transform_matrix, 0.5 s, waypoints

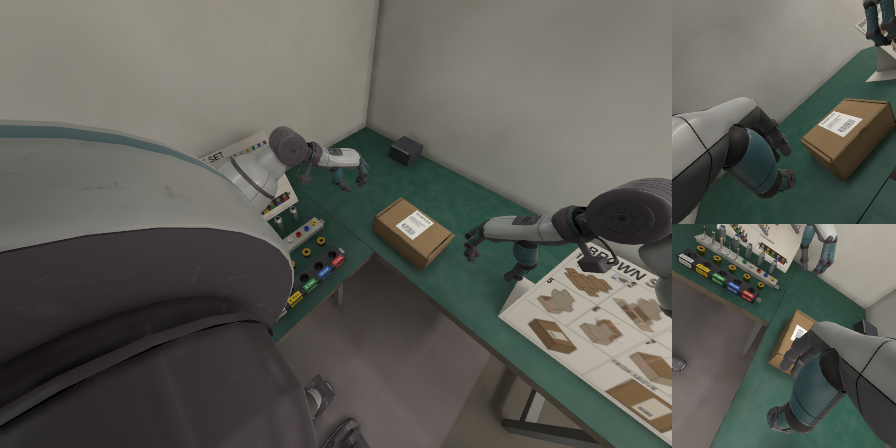R 551 -1 1031, -1 -21 -98, 5 98 -21, 62, tips 21 16 153, 30 99 155, 6 99 154. L 513 427 1010, 31 -12 -94, -88 34 -33, 22, tips 21 -37 153, 30 -79 154, 6 -79 154. Base. Camera 112 57 1513, 40 45 -80, 75 -66 0
right matrix: -0.999 0.052 -0.012 0.551 0.054 0.976 -0.210 -0.001 0.000 -0.211 -0.978 1.031; gripper: 0.062; thumb: 0.021 0.016 0.153; index: 0.030 0.099 0.155; middle: 0.006 0.099 0.154
left matrix: -0.362 -0.879 0.311 0.513 -0.932 0.341 -0.123 0.427 0.002 -0.334 -0.942 1.010; gripper: 0.022; thumb: 0.021 -0.037 0.153; index: 0.030 -0.079 0.154; middle: 0.006 -0.079 0.154
base: 0.000 0.000 0.000

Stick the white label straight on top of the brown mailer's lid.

right matrix: -0.998 0.062 -0.015 0.550 0.063 0.977 -0.205 -0.003 0.002 -0.205 -0.979 1.031; gripper: 0.063; middle: 0.006 0.099 0.155
left matrix: -0.358 -0.881 0.309 0.512 -0.934 0.336 -0.123 0.426 0.005 -0.333 -0.943 1.011; index: 0.030 -0.078 0.154; middle: 0.006 -0.078 0.154
